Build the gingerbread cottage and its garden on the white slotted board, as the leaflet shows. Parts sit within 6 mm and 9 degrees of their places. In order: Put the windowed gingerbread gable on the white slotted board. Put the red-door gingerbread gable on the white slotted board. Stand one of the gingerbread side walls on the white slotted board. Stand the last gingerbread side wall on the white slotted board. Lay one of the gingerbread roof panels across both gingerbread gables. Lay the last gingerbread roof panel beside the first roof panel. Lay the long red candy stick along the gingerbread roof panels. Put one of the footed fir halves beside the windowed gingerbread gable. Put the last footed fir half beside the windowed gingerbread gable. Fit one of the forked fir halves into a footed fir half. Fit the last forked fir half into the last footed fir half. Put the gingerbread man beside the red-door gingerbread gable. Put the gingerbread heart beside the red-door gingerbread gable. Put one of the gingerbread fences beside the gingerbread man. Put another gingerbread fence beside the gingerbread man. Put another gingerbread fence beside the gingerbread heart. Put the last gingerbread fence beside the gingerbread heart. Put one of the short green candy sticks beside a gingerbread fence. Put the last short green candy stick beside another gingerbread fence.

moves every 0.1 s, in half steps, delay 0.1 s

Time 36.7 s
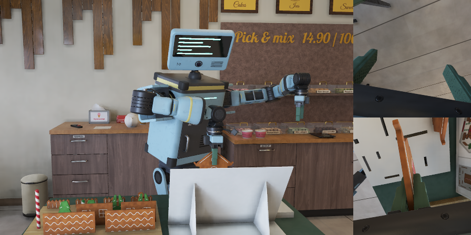C507 R546596598499600499510500401007e474527574 L666559695499600500548501588110e647528766

R584544556e605522505
R578546553e597526512
R571548548500502497500e586528518
R553550535
R528542518
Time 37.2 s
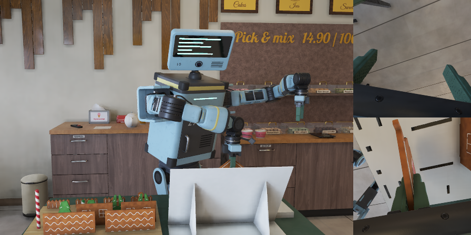C507 R566609612500600500509500400007e499534577 L666559695499600500548501588110e648528766

R508528506
R500512500
hold
R500500500
hold
hold
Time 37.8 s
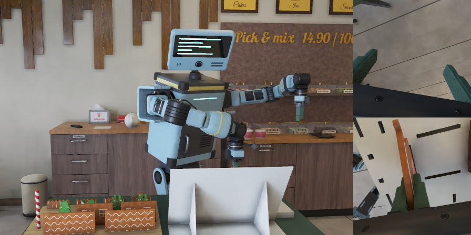C507 R567613613500600500509500400007e500537578 L666559695499600500548501588110e648528766

R500502500
R501506499
R501510499
R500510500
R500510500
R500510500
